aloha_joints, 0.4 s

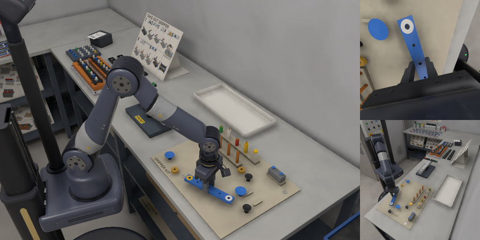R joints 23 37 90 0 53 31, 473 -177 49, 1 0 -100, -81 -58 -1, 29. Torso joints 486. Camera 144 -961 972, 23 77 -59, 95 -30 -3
[0.409, 0.651, 1.563, 0.007, 0.921, 0.540, 0.27, 0.486]

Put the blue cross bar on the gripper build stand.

[0.259, 0.507, 1.636, 0.006, 0.992, 0.510, 0.00, 0.486]
